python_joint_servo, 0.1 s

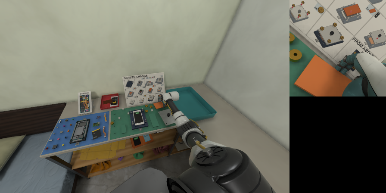R joints 27 34 59 34 -51 -7, 547 -540 23, 5 -1 -100, 98 -20 5, 68, tips 15 6 124, 24 89 125, 6 89 125, -10 41 58, -21 40 53. Torso joints 388. Base. Head -32 40. Camera 72 -50 695, 64 -40 -66, -52 -85 1
arm.servo_j([0.478, 0.597, 1.035, 0.600, -0.882, -0.117])
arm.gripper.move(0.068)
arm.move_thumb(0.015, 0.006, 0.124)
arm.move_index(0.024, 0.089, 0.125)
arm.move_middle(0.006, 0.089, 0.125)
arm.move_ring(-0.010, 0.041, 0.058)
arm.move_little(-0.021, 0.040, 0.053)
torso.move(0.388)
base.move(0.000, 0.000, 0.000)
head.move(-0.551, 0.698)

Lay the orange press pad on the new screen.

arm.servo_j([0.453, 0.633, 1.150, 0.614, -0.964, -0.075])
arm.gripper.move(0.053)
arm.move_thumb(0.016, 0.020, 0.124)
arm.move_index(0.024, 0.083, 0.125)
arm.move_middle(0.006, 0.083, 0.125)
arm.move_ring(-0.010, 0.042, 0.057)
arm.move_little(-0.021, 0.041, 0.051)
head.move(-0.548, 0.698)
